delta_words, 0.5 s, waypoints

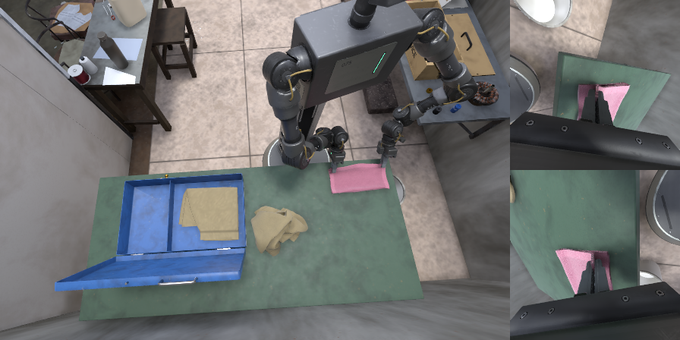R 381 1303 461, 3 82 -56, -8 56 82, 3. L 645 1304 487, 3 80 -60, 8 -60 -79, 3. Base. Camera 1333, -3 94 34, 100 3 0

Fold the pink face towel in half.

R left 1 near 1 tipaway 0 open 13 L near 1 tipaway 0 open 13 B500500500
